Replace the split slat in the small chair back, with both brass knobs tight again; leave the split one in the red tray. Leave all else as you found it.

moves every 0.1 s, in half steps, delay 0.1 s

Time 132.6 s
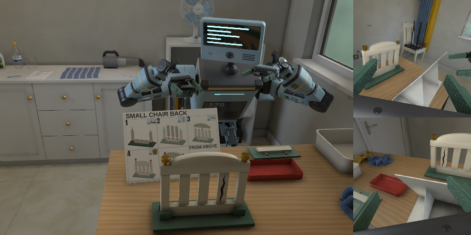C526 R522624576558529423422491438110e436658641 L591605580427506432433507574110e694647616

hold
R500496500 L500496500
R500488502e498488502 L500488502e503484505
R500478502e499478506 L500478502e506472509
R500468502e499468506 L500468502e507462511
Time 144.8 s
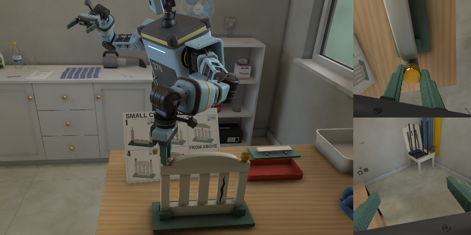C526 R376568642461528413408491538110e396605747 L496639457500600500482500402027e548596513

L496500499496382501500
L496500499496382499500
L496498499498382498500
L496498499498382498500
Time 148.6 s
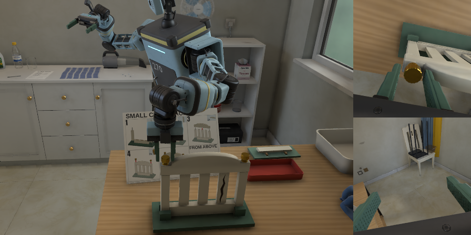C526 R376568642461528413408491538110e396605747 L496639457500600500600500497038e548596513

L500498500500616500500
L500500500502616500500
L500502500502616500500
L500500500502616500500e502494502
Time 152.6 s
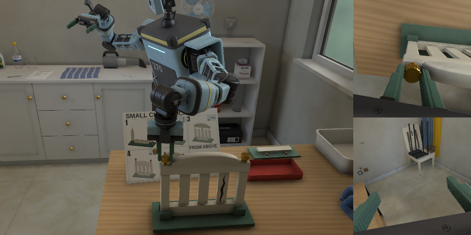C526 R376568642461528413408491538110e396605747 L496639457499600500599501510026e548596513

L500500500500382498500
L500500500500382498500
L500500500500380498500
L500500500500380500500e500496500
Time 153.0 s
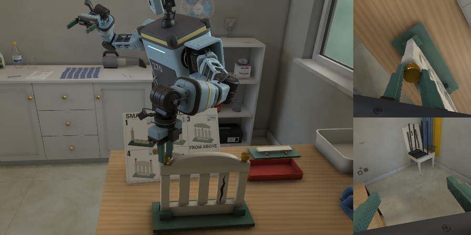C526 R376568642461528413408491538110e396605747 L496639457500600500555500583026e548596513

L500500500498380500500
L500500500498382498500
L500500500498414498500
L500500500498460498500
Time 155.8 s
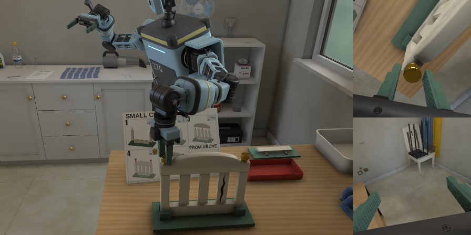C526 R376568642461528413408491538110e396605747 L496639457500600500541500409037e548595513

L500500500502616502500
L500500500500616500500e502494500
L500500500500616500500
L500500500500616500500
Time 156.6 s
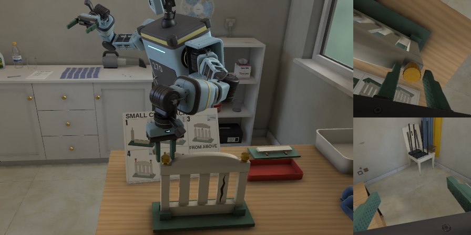C526 R376568642461528413408491538110e396605747 L496639457500600500403500475037e548595513

L500500500500608500500
L500500500500578500500
L502500500500546500479
L500500498500520500500
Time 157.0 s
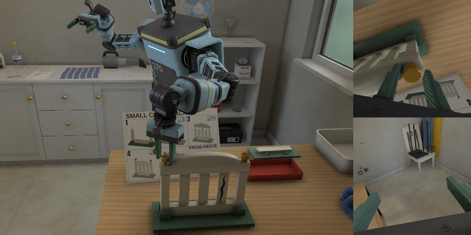C526 R376568642461528413408491538110e396605747 L496639457500600500412500548037e548595513

L500500498500506500500
hold
L500500500500488500500
L500500500500446500500
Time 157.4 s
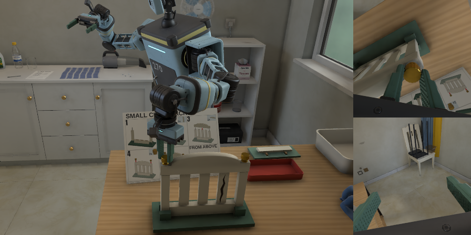C526 R376568642461528413408491538110e396605747 L496639457500600500417500556026e548595513

L500500500498404500500e502496500
L500500500498386500500
L500500500498386500500
L500500500498386500500
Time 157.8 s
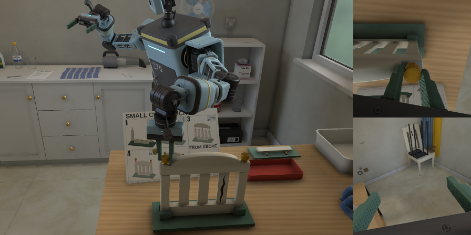C526 R376568642461528413408491538110e396605747 L496639457500600500400500500026e548594513

L500500500498386498500
L500500500498388498500
L500500500498388500500e502498500
L500500500498386500500
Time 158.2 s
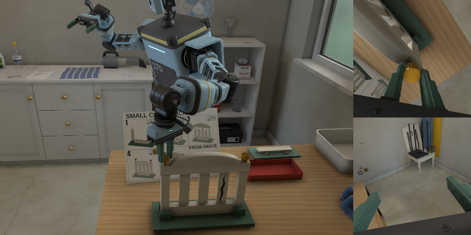C526 R376568642461528413408491538110e396605747 L496639457500600500434500425026e548595513

L500500500498386500500
L500500500498386498500
L500500500498382498500e500498500
L500500500498380498500
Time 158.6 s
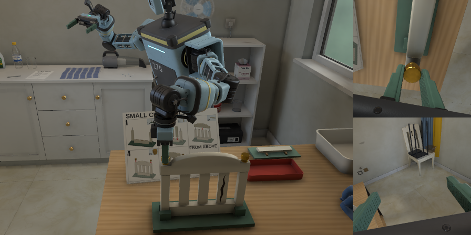C526 R376568642461528413408491538110e396605747 L496639457500600500513500401026e548595513

L500498500498382498500
L500498500498382498500
L500498500498382498500
L500498500498382498500e502496500
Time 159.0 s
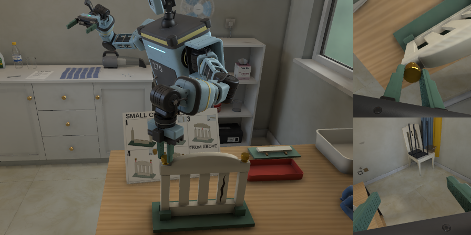C526 R376568642461528413408491538110e396605747 L496639457500600501586501449026e548596513

L500498500498382498500
L500498500498380498500
L500498500498382498500
L500498500498382498500
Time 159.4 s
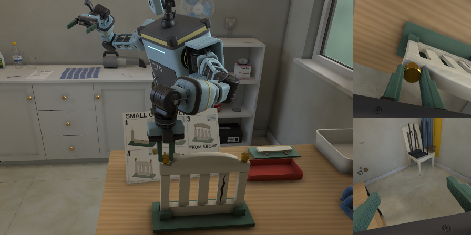C526 R376568642461528413408491538110e395605747 L496639457499600500594501534026e548596513

L500498500500382498500e498496500
L498498500500380498500
L498498500498380498500
L498498500498382498500
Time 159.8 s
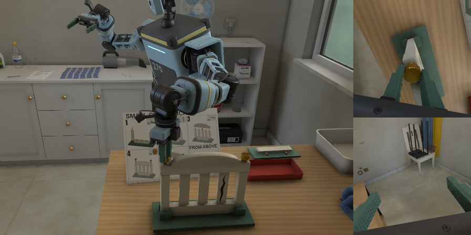C526 R376568642461528413408491538110e395605747 L496639457500600500532500595026e548596513

L498498500498382500500
L498498500498416500500
L498498500498464498500
hold
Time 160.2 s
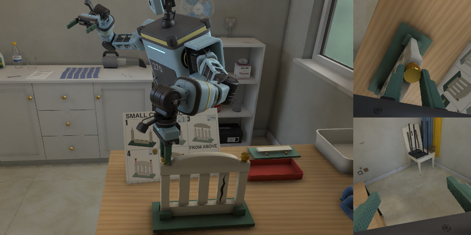C526 R376568642461528413408491538110e396605747 L496639457500600501456499590026e548597513

hold
L500498500500500500511
hold
hold
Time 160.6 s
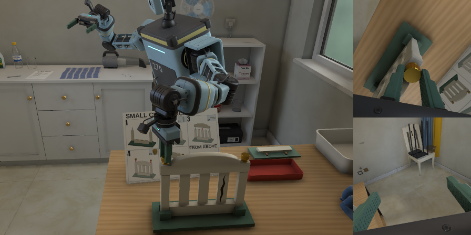C526 R376568642461528413408491538110e396605747 L496639457500600501452499588027e548597513

hold
L500502500498502500500
L500502500500536500500
L500500500502582500500e500492500
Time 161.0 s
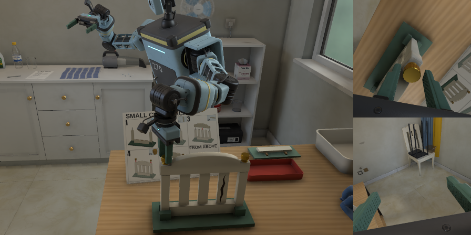C526 R376568642461528413408491538110e396605747 L496638457500600500453500588037e548597513

L500500500502608500500
L502500500500616500500
L500500500500616500500
L500500498502616502500
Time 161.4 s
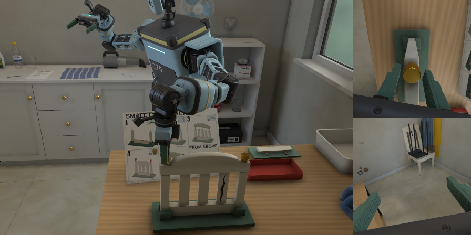C526 R376568642461528413408491538110e395605747 L496638457500600500523500597037e548596513

L500500500502616500500
L500500500502616500500
L500500500502616500500e500492500
L500500500502616500500
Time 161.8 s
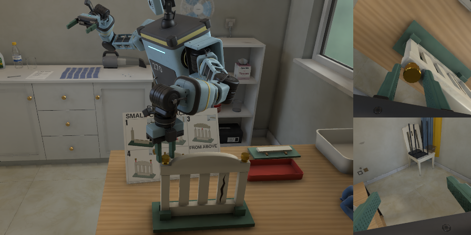C526 R376568642461528413408491538110e395605747 L496638457500600500589500545037e548596513

L500498500502616502500
L500502500502616502500
L500500500500614500500
L500500500500614500500
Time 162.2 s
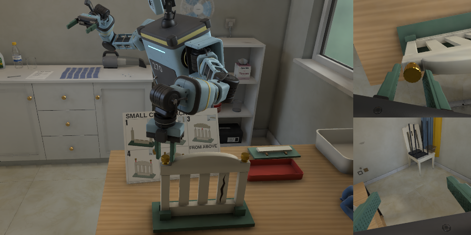C526 R376568642461528413408491538110e396605747 L496638457500600500592500460037e548595513

L500500500502618500500
L500500500502616500500e500492500
L500500500502616500500
L500498500500616500500
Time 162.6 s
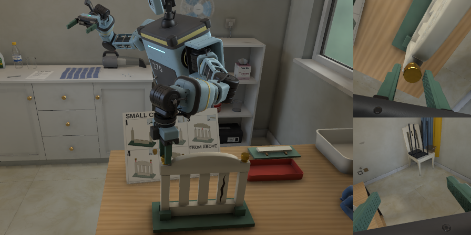C526 R376568642461528413408491538110e396605747 L496639457500600500529500404037e548595513

L500500500500618500500
L500500500502616500500
L500500500502616500500
L500500500502618502500
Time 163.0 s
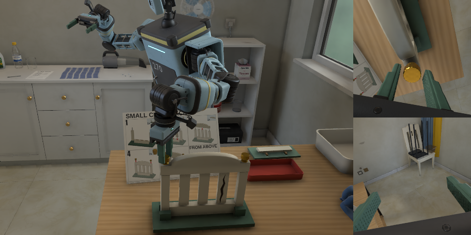C526 R376568642461528413408491538110e396605747 L496638457500600500446500416037e548595513

L500500500502618502500e502494500
L500500500502616500500
L500500500500616500500
L500500500500614502500
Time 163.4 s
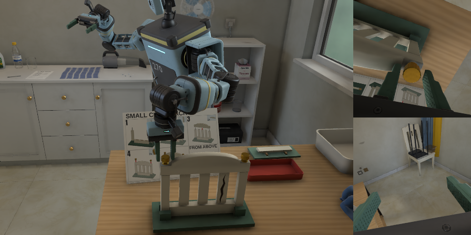C526 R376568642461528413408491538110e396605747 L496638457500600500401500488037e548594513

L502500500500592500500
L502500500500560500479
L500500500500530500500
hold
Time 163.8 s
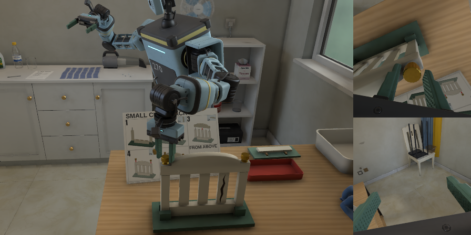C526 R376568642461528413408491538110e396605747 L496638457500600500415500553036e548595513

hold
L500500500500498500500
L500500500500464500500
L500500500500416500500e498494498
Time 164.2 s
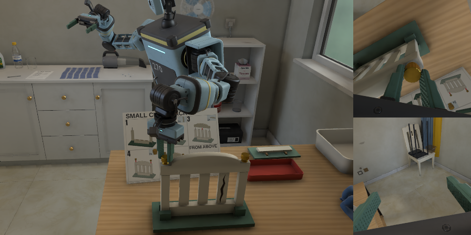C526 R376568642461528413408491538110e396605747 L496638457500600500417500556026e548595513

L500500500500390500500
L500500500498386500500
L500500500498388498500
L500500500498388498500
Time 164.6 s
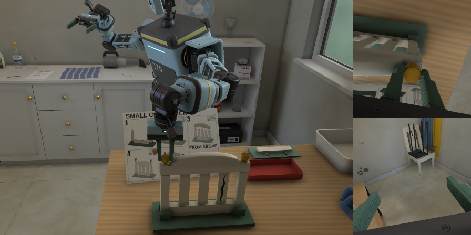C526 R376568642461528413408491538110e396605747 L496638457500600500401500487026e548594513

L500500500498388498500
L500500500498386498500e500496500
L500500500498386500500
L500500500498386500500
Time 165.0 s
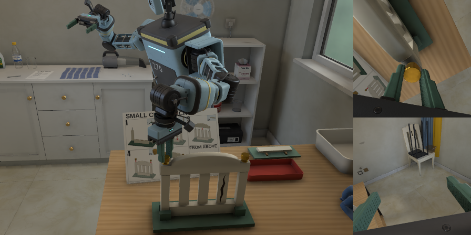C526 R376568642461528413408491538110e396605747 L496638457500600500443500418026e548595513

L500500500498386498500
L500500500498384498500
L500500500498382500500
L500500500498380500500e502496500
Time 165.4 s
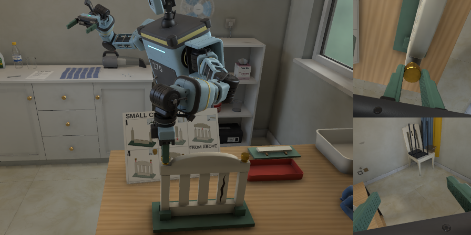C526 R376568642461528413408491538110e396605747 L496638457500600500526500403026e548595513

L500500500498382498500
L500500500498382498500
L500500500498380498500
L500500500498380498500
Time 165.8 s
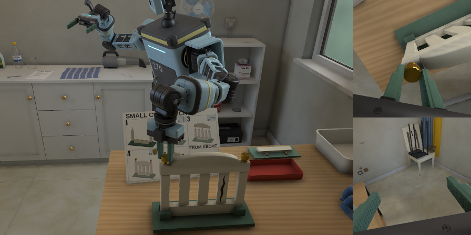C526 R376568642461528413408491538110e396605747 L496638457499600501591501459026e548595513

L500500500498382498500
L500500500497382497500e500496500
L500500500498382498500
L500500500500380498500
